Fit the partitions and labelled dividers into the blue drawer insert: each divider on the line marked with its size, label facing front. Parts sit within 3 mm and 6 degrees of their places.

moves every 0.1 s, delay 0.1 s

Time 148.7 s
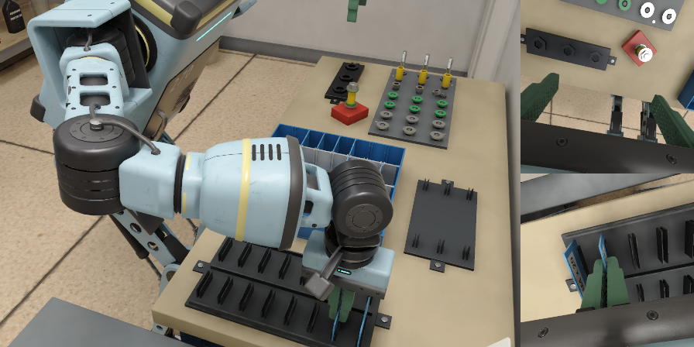C537 R530649363500600500406500535001e453587369 L557600540500600500466500406110e541565612

R500498500
R500491500
R500481501
R500468502
R500460505
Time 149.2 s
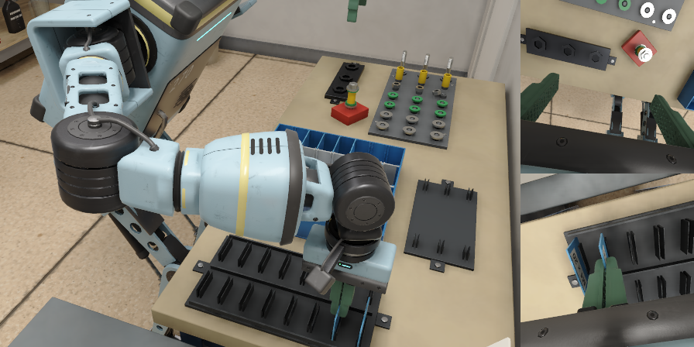C537 R530644363500600500406500535001e452585369 L557600540500600500466500406110e541565612

R500468518e500485502
R500481532
R499491542
R499497548
R499501551
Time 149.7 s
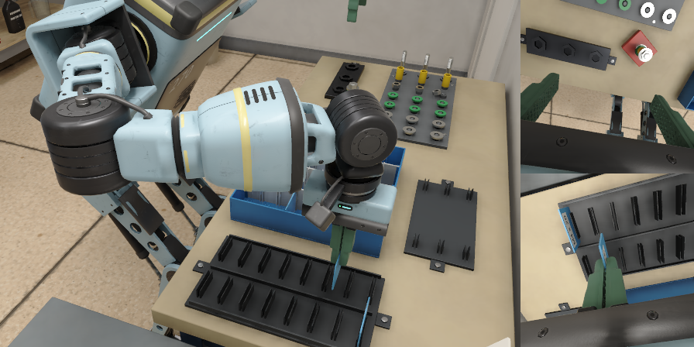C537 R529631379500600500406500535001e453580370 L557600540500600500466500406110e541566612

R499501552
R499500551e511494504
R499500550e516494506
R499500550e518495507
R499501551e521494509
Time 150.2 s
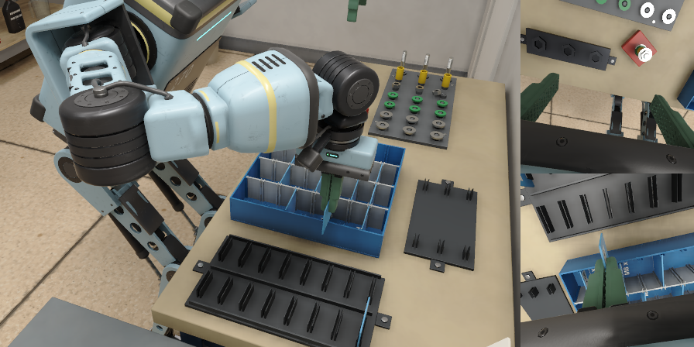C537 R529631404500600500406500535001e458578371 L557600540500600500466500406110e541565612

R499500551
R499499551
R499500551
R499501551
R499505551e530494520
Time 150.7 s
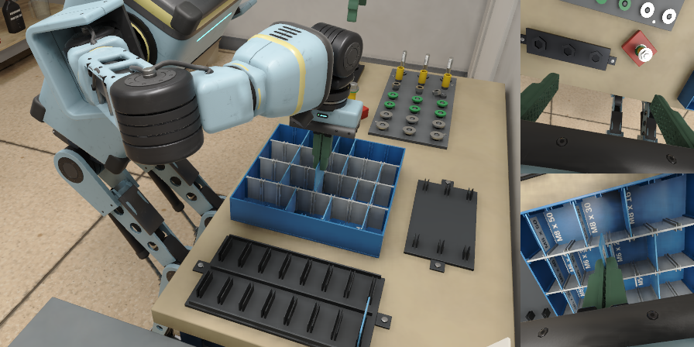C537 R528632435500600500406500535001e476575380 L557600540500600500466500406110e541566612

R499509548e529496521
R499508537e523498518
R499505524
R500502512500500499500
hold
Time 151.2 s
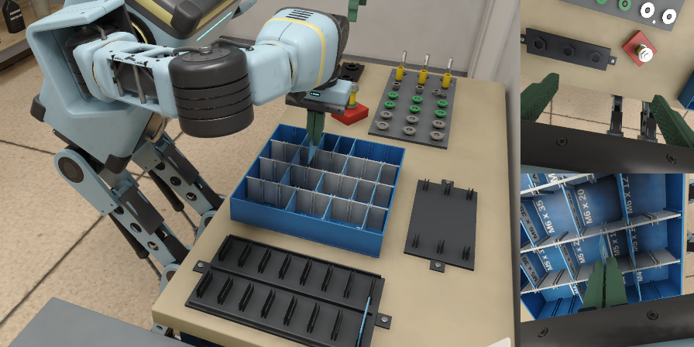C537 R527635455500600500406500535001e487574389 L557600540500600500466500406110e541565612

hold
hold
hold
R500502500
R500506499
R500510499
